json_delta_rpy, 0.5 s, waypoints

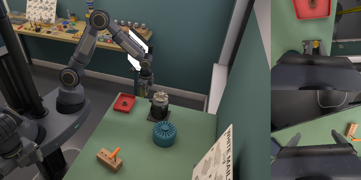R 318 -289 1081, 0 0 -100, 0 100 0, 110. L 390 434 952, 1 0 -100, -6 100 0, 21. Camera 841 -414 1751, -41 66 -63, 85 52 0

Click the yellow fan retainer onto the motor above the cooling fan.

{"right": {"position": {"x": 0.1, "y": 0.2, "z": 0.1}, "rotation": {"roll": 0.0, "pitch": -0.1, "yaw": 0.0}}, "left": {"position": {"x": 56.8, "y": -3.5, "z": 79.9}, "rotation": {"roll": -0.1, "pitch": 0.3, "yaw": 12.9}, "grip": 0.00}}
